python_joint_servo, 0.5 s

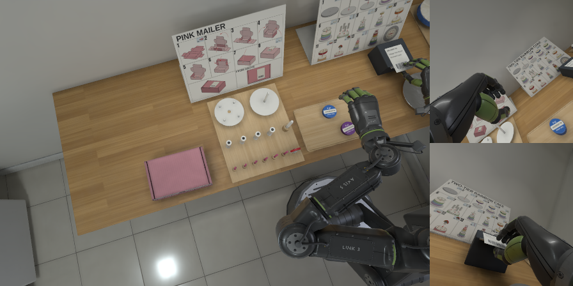R joints 59 51 -100 101 -47 -64 136, 587 -221 84, 82 14 -56, 57 -17 80, 17, tips 15 30 124, 21 61 125, 4 62 125, -12 63 121, -27 63 109. L joints 70 69 -55 140 41 -67 62, 463 194 303, 50 -13 -86, -84 18 -52, 29, tips 15 -25 124, 21 -69 125, 4 -69 125, -12 -70 122, -28 -72 109. Torso joints 471. Base. Camera 308 681 1050, 22 -6 -97, -30 -95 0
right.servo_j([1.027, 0.891, -1.751, 1.764, -0.821, -1.123, 2.372])
right.gripper.move(0.017)
right.move_thumb(0.015, 0.030, 0.124)
right.move_index(0.021, 0.061, 0.125)
right.move_middle(0.004, 0.062, 0.125)
right.move_ring(-0.012, 0.063, 0.121)
right.move_little(-0.027, 0.063, 0.109)
left.servo_j([1.217, 1.209, -0.956, 2.449, 0.708, -1.170, 1.081])
left.gripper.move(0.029)
left.move_thumb(0.015, -0.025, 0.124)
left.move_index(0.021, -0.069, 0.125)
left.move_middle(0.004, -0.069, 0.125)
left.move_ring(-0.012, -0.070, 0.122)
left.move_little(-0.028, -0.072, 0.109)
torso.move(0.471)
base.move(0.000, 0.000, 0.000)

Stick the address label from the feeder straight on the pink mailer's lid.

right.servo_j([1.027, 0.889, -1.751, 1.764, -0.821, -1.124, 2.371])
right.gripper.move(0.002)
right.move_thumb(0.015, 0.037, 0.124)
right.move_index(0.021, 0.051, 0.126)
right.move_middle(0.004, 0.054, 0.125)
right.move_ring(-0.012, 0.055, 0.121)
right.move_little(-0.027, 0.053, 0.109)
